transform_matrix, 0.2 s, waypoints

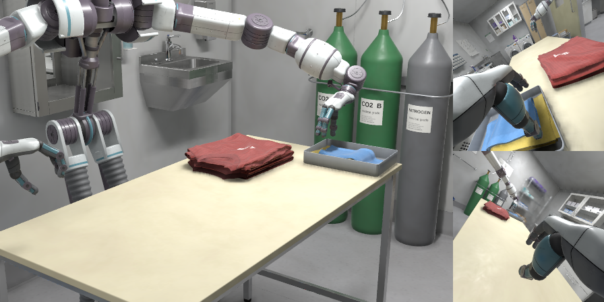R 576 -609 183, 18 46 -87, 30 81 50, 60, tips 21 18 153, 30 98 155, 6 98 155. L 715 552 105, -4 -25 -97, -18 95 -24, 111, tips 21 8 153, 30 -124 155, 6 -124 155. Base. Camera 2035 -1505 764, -64 71 -29, 74 67 0
right matrix: -0.938 0.299 0.175 0.576 0.347 0.815 0.465 -0.609 -0.004 0.497 -0.868 0.183; gripper: 0.060; thumb: 0.021 0.018 0.153; index: 0.030 0.098 0.155; middle: 0.006 0.098 0.155
left matrix: -0.983 -0.179 -0.040 0.715 -0.164 0.954 -0.251 0.552 0.083 -0.240 -0.967 0.105; gripper: 0.111; thumb: 0.021 0.008 0.153; index: 0.030 -0.124 0.155; middle: 0.006 -0.124 0.155
base: 0.000 0.000 0.000

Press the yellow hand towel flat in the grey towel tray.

right matrix: -0.938 0.299 0.175 0.577 0.347 0.815 0.465 -0.609 -0.004 0.497 -0.868 0.183; middle: 0.006 0.098 0.154
left matrix: -0.982 -0.182 -0.050 0.710 -0.161 0.947 -0.277 0.551 0.098 -0.264 -0.960 0.104; gripper: 0.112
